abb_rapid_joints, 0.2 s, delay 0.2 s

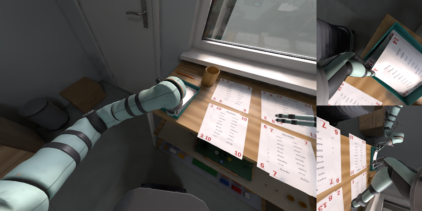R joints -6 74 40 111 139 -86 -66, 448 -423 129, 57 0 -82, 0 100 0, 81, tips 13 -20 99, 18 98 100, 3 99 100. L joints 74 22 -46 107 92 -128 -91, 531 -42 58, 70 -48 -53, 43 -30 85, 0, tips 12 -37 105, 14 -45 106, 6 -37 58. Torso joints 120. Base. Head 6 36. Camera 234 7 452, 59 9 -80, 10 -99 -3
T_ROB_R: MoveAbsJ [-5.5,73.6,39.7,111.2,139.2,-86.4,-66.3], vmax, fine, tool0;
T_ROB_R: g_MoveTo 80.6;
T_ROB_R: Set_thumb [13.0,-19.7,98.8];
T_ROB_R: Set_index [18.2,98.1,99.5];
T_ROB_R: Set_middle [3.4,98.6,100.2];
T_ROB_L: MoveAbsJ [73.6,22.3,-46.0,107.3,92.5,-127.6,-91.1], vmax, fine, tool0;
T_ROB_L: g_MoveTo 0.0;
T_ROB_L: Set_thumb [11.7,-36.8,105.2];
T_ROB_L: Set_index [13.7,-44.5,105.7];
T_ROB_L: Set_middle [5.6,-36.9,57.5];
Set_torso [120.3];
Set_base [0.0,0.0,0.0];
Set_head [6.1,36.0];

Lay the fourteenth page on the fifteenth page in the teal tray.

T_ROB_R: Set_thumb [13.2,-18.9,99.1];
T_ROB_R: Set_index [18.2,98.2,99.4];
T_ROB_R: Set_middle [3.4,98.8,100.4];
T_ROB_L: MoveAbsJ [73.7,22.5,-45.9,107.4,92.7,-127.6,-91.1], vmax, fine, tool0;
T_ROB_L: g_MoveTo 0.5;
T_ROB_L: Set_thumb [12.9,-44.3,102.7];
T_ROB_L: Set_index [14.9,-36.5,102.9];
T_ROB_L: Set_middle [5.6,-36.9,57.7];
Set_base [0.0,0.1,0.0];
